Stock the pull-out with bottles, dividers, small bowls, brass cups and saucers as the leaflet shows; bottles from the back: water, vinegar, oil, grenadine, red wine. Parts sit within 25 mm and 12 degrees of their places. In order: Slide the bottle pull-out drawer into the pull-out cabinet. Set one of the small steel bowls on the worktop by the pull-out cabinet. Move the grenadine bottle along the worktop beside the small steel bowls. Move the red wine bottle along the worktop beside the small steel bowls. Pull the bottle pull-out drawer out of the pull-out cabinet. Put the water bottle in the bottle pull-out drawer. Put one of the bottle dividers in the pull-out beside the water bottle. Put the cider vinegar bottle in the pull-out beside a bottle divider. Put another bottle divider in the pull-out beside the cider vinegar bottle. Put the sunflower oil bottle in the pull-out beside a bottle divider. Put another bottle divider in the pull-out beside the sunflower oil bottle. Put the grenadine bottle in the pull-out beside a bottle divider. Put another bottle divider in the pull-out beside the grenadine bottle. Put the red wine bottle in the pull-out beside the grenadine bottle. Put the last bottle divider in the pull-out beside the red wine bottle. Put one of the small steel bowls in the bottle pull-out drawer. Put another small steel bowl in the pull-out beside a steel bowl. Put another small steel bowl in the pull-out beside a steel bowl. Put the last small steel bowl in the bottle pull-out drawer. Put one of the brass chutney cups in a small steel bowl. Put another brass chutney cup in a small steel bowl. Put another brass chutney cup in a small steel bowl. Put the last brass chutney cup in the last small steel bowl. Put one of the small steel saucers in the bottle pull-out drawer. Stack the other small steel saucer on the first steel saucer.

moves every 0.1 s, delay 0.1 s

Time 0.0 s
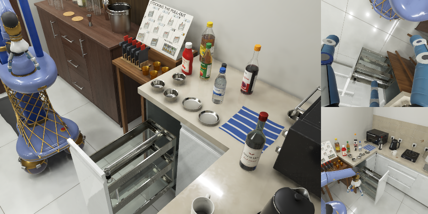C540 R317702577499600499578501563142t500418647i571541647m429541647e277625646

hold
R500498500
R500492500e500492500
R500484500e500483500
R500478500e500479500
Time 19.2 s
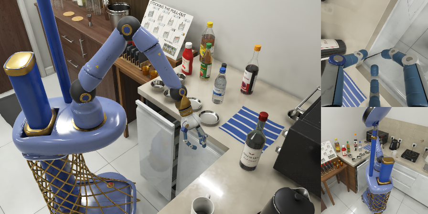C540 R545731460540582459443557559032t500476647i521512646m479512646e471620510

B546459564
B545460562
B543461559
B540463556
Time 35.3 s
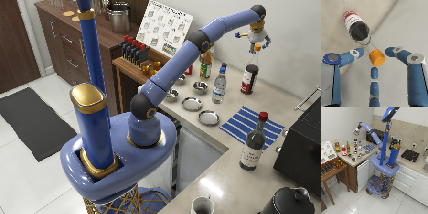C540 R625675576531586540553450569046t500470647i527516646m473515646e538635509

Rt500512500i490494500m510494500
Rt500503499i497499499m503498499
Rt500507495i486493492m514492492
Rt500516490i474486483m527485483
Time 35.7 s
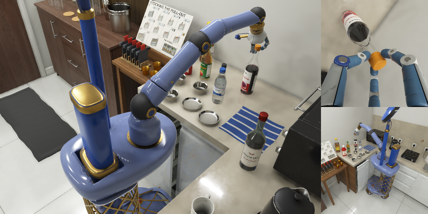C540 R626677577531586540553449568028t500482647i521511648m478512648e538636510

R500500500t500522486i467482475m535482475
Rt500519489i470484480m532485479
Rt500512494i477489487m525489486
Rt500512494
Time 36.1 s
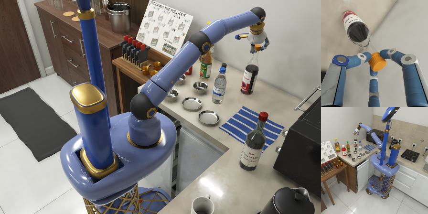C540 R626678577531586540553450569024t500484644i520509646m479510646e538636510

Ri476489487
hold
R499498499
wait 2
Rt500515492i473488484m529488483
Rt500518490i470486481m532486480
R499497499t500520488i467485478m534485477
R499495498
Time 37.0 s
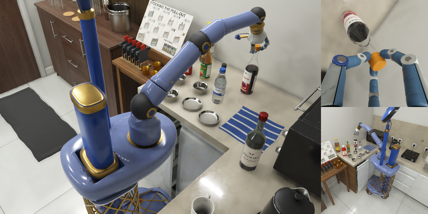C540 R626678577531586540553450569024t500484644i520509646m479510646e538636510

R497490496
R495483494
R493474491
R490465488
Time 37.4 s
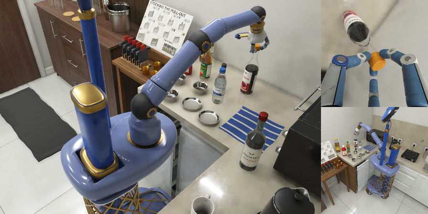C540 R625675576531587539553450569024t500483644i520508645m479509646e537634509

R488460486
R486457484
R484454482
R481451480
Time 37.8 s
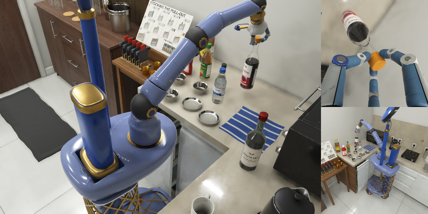C540 R621661571531586540553450569024t500483644i520508645m479509646e534628505

R478450479499500501500i466487478m535486477
R475451479
R473453479
R470453479
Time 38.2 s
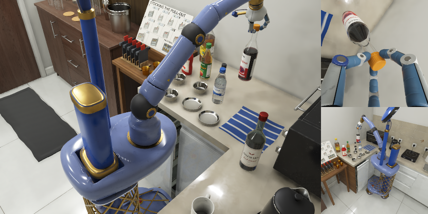C540 R612641563530587539553451569024t500483644i520508646m480509646e529622501

R468454480499499500500
R467457481
R465462484499500501500
R462467488
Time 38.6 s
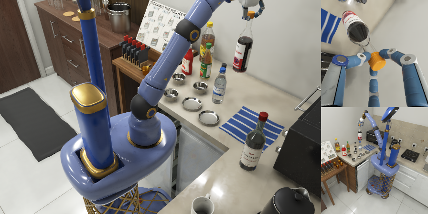C540 R597621554530587538553451570024t500483644i520508646m480509646e522615496

R461474493499500501500
R459481498i466488477m535486476
R458488504499500501500
R456494510499500501500
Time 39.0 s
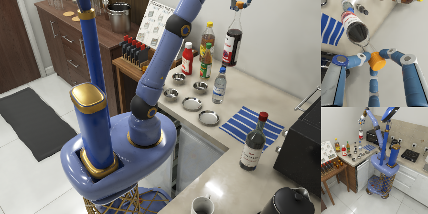C540 R580612553529588537554453570024t500484644i520508646m480509646e509608493

R456501515499500501500
R454507519499500502500
R454511522498500502500
R455513524
